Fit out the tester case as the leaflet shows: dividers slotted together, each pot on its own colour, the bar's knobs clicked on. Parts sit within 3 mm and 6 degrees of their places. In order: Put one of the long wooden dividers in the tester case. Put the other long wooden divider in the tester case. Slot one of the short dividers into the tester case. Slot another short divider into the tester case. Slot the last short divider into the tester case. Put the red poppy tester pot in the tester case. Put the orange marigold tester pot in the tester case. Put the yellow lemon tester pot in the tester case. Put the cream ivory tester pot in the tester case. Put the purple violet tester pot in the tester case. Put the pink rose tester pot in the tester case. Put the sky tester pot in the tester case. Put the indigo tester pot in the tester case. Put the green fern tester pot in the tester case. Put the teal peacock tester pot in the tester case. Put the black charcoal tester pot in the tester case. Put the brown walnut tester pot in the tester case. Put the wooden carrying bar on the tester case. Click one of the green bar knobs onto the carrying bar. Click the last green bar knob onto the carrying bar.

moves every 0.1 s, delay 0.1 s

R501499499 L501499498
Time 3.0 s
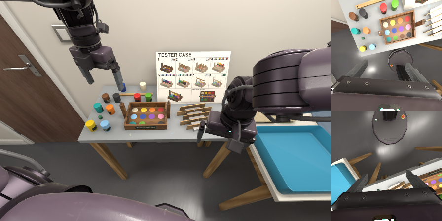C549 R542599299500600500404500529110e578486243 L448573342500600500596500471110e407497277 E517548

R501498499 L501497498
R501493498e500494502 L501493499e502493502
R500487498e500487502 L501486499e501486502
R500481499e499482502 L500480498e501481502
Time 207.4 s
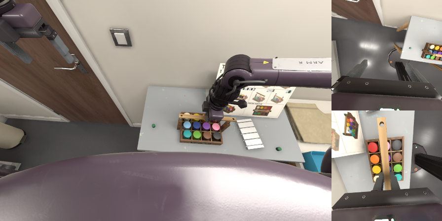C562 R549643314499600500494500400017e612543289 L417568324500600500600500501110e397493251 E500562

R500505499
hold
hold
hold
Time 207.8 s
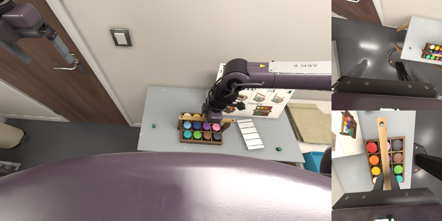C562 R550646314500600500494500400017e612545289 L417568324500600500600500501110e397493250 E500562

hold
hold
hold
R499500500
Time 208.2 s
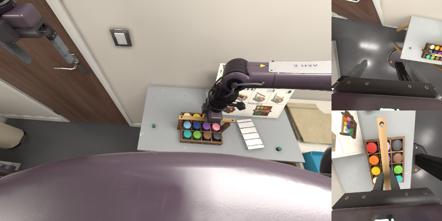C562 R550646314499600500494500400017e612545289 L417568324500600500600500501110e397493251 E500562

R499500500
hold
hold
hold
R501502499
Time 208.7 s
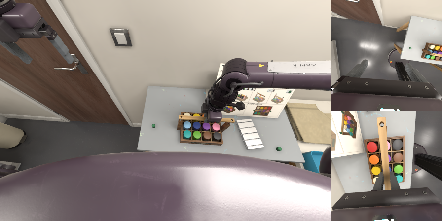C562 R549646314499600500494500400017e612545290 L417568324500600500600500501110e397493251 E500562

R501504500
R501505500
R500505499
R500505499
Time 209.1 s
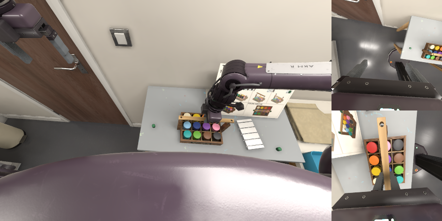C562 R549648315500600500494500400017e611546290 L417568324500600500600500501110e397493251 E500562

R500505499
R500504499
R500504499
R501505498
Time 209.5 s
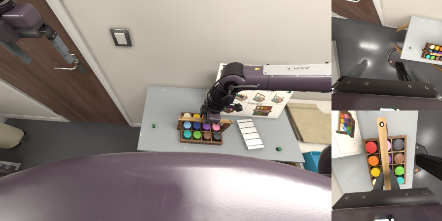C562 R549650315499600500494500400017e611547290 L417568324500600500600500501110e397493251 E500562

R501505498
R500505499
R500505499
R500505499
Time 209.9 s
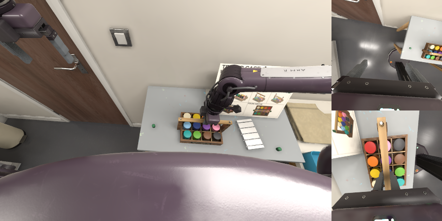C562 R549653314500600500494500400017e611548291 L417568324500600500600500501110e397493251 E500562

hold
hold
R501500499500500500523
hold
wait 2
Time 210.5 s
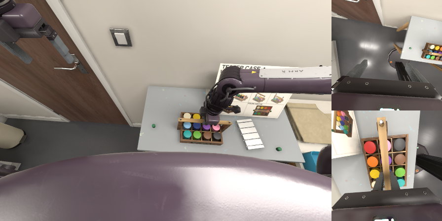C562 R549654315500600500494500400017e610549291 L417568324500600500600500501110e397493251 E500562

hold
R500500499
R500498499
R499488499
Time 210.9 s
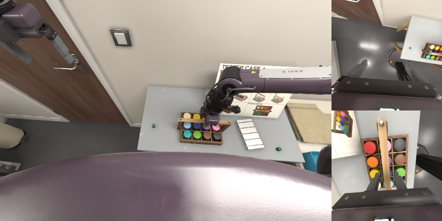C562 R549654315500600500494500400040e610549291 L417568324500600500600500501110e397493251 E500562

R497477499
R481480500
R463489501500501500500
R451499503
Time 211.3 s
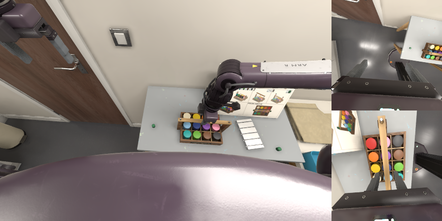C562 R543647315499600501494500400040e609547292 L417568324500600500600500501110e396493251 E500562

R446505504499502500500
R445508503e450508529
R446508502500501500500e449507524
R447507501501501500500e447511519
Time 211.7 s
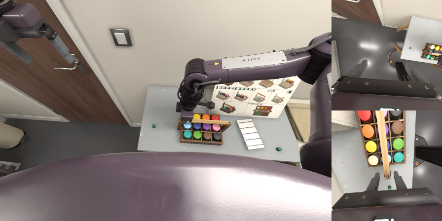C562 R520649316500600499491499400040e590549305 L417568324500600500600500501110e397493250 E500562

R447507501501502500500e448511514
R447508503e449512509
R449509503500501501500e448511505
R456518502
